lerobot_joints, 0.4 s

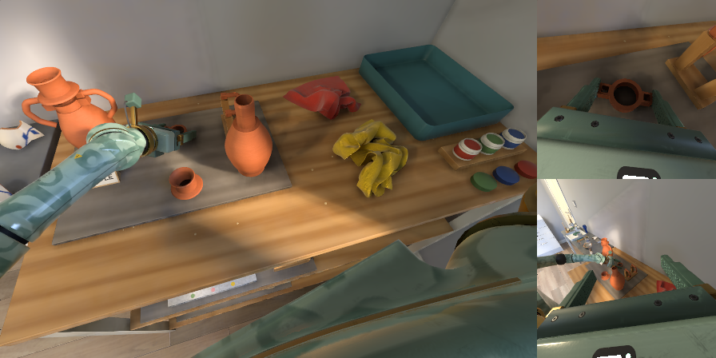R joints 68 146 -45 113 -148 -73 123, 303 -423 510, 76 59 -26, 64 -76 13, 110. L joints 71 17 -77 69 57 -34 -156, 683 -12 33, 60 -55 -57, -68 -74 0, 84. Torso joints 267. Base. Camera 159 -32 489, 49 -25 -84, -45 -89 0
{"right_j1.pos": 68.1, "right_j2.pos": 146.3, "right_j3.pos": -44.9, "right_j4.pos": 113.1, "right_j5.pos": -148.4, "right_j6.pos": -73.1, "right_j7.pos": 123.4, "right_grip.pos": 100, "left_j1.pos": 70.7, "left_j2.pos": 17.0, "left_j3.pos": -76.7, "left_j4.pos": 69.1, "left_j5.pos": 57.5, "left_j6.pos": -33.8, "left_j7.pos": -155.6, "left_grip.pos": 76, "t1.pos": 267.4, "forward.pos": 0.0, "left.pos": 0.0, "turn_left.pos": 0.0}

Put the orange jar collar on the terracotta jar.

{"right_j1.pos": 68.1, "right_j2.pos": 146.3, "right_j3.pos": -44.9, "right_j4.pos": 113.1, "right_j5.pos": -148.4, "right_j6.pos": -73.1, "right_j7.pos": 123.4, "right_grip.pos": 100, "left_j1.pos": 73.4, "left_j2.pos": 19.4, "left_j3.pos": -73.4, "left_j4.pos": 83.4, "left_j5.pos": 53.8, "left_j6.pos": -49.0, "left_j7.pos": -139.1, "left_grip.pos": 67, "t1.pos": 267.5, "forward.pos": -0.1, "left.pos": 0.2, "turn_left.pos": 0.0}
